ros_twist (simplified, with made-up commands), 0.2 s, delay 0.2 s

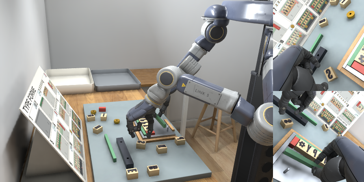R 427 -1 79, 11 0 -99, 99 0 11, 0, tips 15 36 124, 16 56 126, 7 45 63, -10 43 56, -22 41 51. L 536 137 79, -12 5 -99, -89 43 13, 24, tips 15 -20 124, 15 -74 125, 6 -44 74, -10 -40 66, -21 -39 59. Base. Camera 756 858 518, -25 -90 -35, -97 26 3

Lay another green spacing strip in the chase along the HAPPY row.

right_twist: {linear: {x: -0.003, y: 0.000, z: -0.068}, angular: {x: -0.18, y: 0.05, z: -0.22}}
right_gripper: {position: 0.000}
right_thumb: {thumb_x: 0.000, thumb_y: 0.000, thumb_z: 0.000}
right_index: {index_x: 0.000, index_y: 0.000, index_z: 0.000}
right_middle: {middle_x: 0.000, middle_y: 0.000, middle_z: 0.000}
right_ring: {ring_x: 0.000, ring_y: 0.000, ring_z: 0.000}
right_little: {little_x: 0.000, little_y: 0.000, little_z: 0.000}
left_twist: {linear: {x: 0.000, y: 0.000, z: 0.000}, angular: {x: 0.00, y: 0.00, z: 0.00}}
left_gripper: {position: 0.024}
left_thumb: {thumb_x: 0.000, thumb_y: 0.000, thumb_z: 0.000}
left_index: {index_x: 0.000, index_y: 0.000, index_z: 0.000}
left_middle: {middle_x: 0.000, middle_y: 0.000, middle_z: 0.000}
left_ring: {ring_x: 0.000, ring_y: 0.000, ring_z: 0.000}
left_little: {little_x: 0.000, little_y: 0.000, little_z: 0.000}
cmd_vel: {linear: {x: 0.000, y: 0.000}, angular: {z: 0.00}}
